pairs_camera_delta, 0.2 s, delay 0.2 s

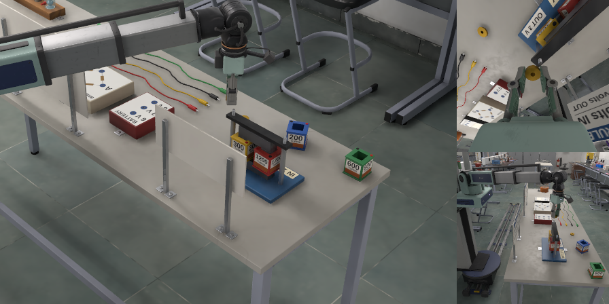R 8 -148 1998, -4 80 60, 4 60 -80, 27. Base. Camera 1260, 4 -80 -59

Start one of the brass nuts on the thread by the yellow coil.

position x=+8 y=+16 z=-9 rotation rx=-0.2 ry=+0.4 rz=+0.4 grip=-27 | base forward=+0 left=+0 turn_left=+0.0
